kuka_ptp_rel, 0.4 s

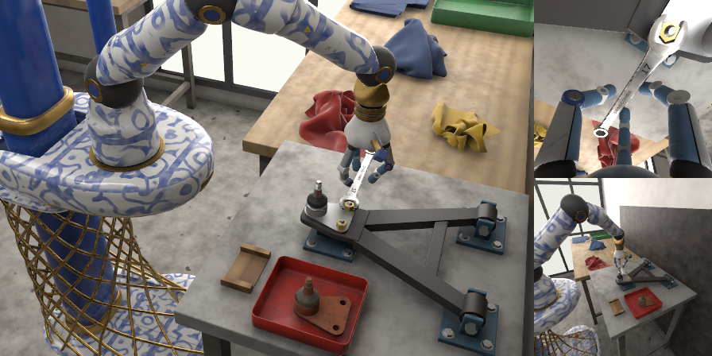R joints 15 44 41 94 -34 55 -140, 550 120 74, 1 1 -100, -100 3 -1, 41, tips 0 -20 146, 26 19 147, -27 19 147. Torso joints 520. Base. Camera 692 -812 801, -28 73 -62, 93 36 0

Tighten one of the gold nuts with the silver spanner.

PTP_REL {A1 -0.85, A2 0.77, A3 -0.97, A4 -1.88, A5 0.54, A6 0.70, A7 2.23}
GRIP(27.8)
